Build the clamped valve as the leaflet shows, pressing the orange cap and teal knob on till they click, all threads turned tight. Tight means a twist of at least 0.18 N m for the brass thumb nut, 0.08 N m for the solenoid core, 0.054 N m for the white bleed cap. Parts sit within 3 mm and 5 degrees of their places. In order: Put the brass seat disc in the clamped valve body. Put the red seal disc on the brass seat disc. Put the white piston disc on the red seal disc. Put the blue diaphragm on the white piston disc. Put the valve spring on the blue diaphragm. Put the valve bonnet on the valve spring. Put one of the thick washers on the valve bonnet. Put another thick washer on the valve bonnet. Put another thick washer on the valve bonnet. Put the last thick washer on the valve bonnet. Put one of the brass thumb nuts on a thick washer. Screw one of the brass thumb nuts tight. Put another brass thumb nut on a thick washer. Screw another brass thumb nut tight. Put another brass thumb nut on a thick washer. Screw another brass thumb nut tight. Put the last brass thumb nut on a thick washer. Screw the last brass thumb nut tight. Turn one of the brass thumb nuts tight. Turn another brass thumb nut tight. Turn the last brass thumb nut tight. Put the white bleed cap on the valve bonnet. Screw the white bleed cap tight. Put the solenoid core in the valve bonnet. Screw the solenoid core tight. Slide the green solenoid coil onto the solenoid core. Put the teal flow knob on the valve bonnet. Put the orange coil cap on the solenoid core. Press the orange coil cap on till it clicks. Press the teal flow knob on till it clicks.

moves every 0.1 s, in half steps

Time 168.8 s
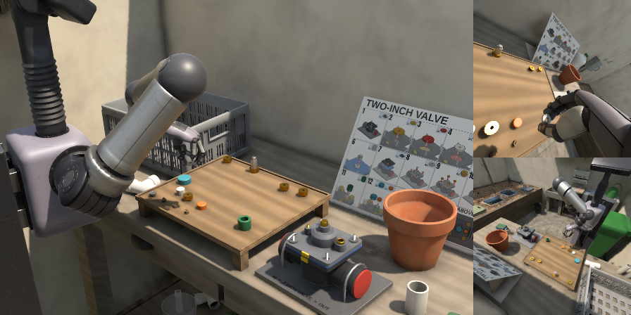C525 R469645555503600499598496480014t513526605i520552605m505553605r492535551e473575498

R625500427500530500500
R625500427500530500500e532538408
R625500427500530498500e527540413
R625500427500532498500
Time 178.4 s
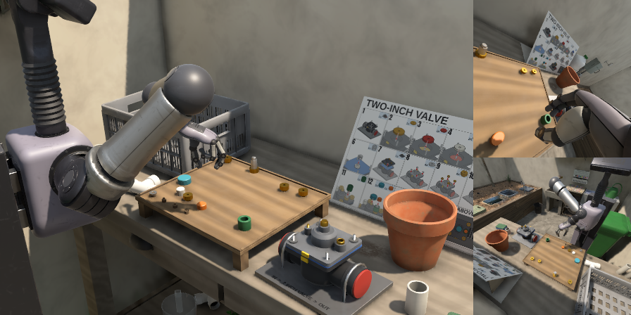C525 R478645552505600499599495484030t513518605i520560606m506561605r492534555e476578488

R375500577500464502500
R375500575500464502500
R382500571500466502500
R386502567500466502500
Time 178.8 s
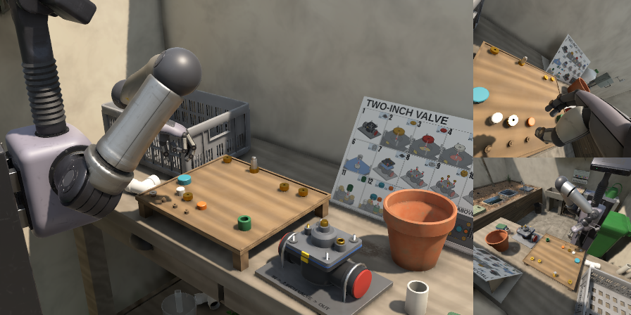C525 R457645564505600500600495506030t513518605i520560606m506561605r492534555e470574503

R394508562500468500500
R404516556500472500500
R421532547500476500500
R438548538500482502500
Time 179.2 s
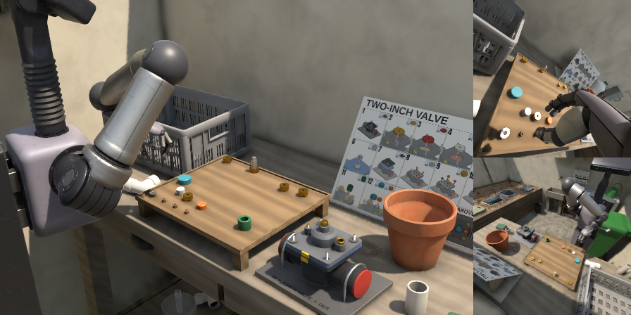C525 R442648573505600500598495520030t513518605i520560606m506561605r492534555e463573515

R458560526502488502500
R477564515
R490562505
R496556502500498500500
